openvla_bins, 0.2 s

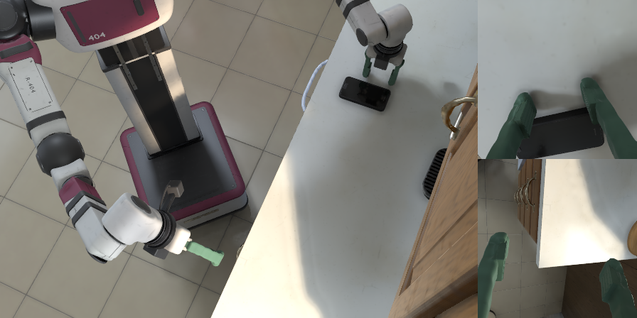R -86 168 1150, 46 34 82, 75 34 -56, 100. L 362 -218 1509, 6 43 90, 91 34 -23, 52. Camera 1355, -8 -38 -92

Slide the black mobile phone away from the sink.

128 128 128 128 128 128 255 117 126 133 129 127 127 131
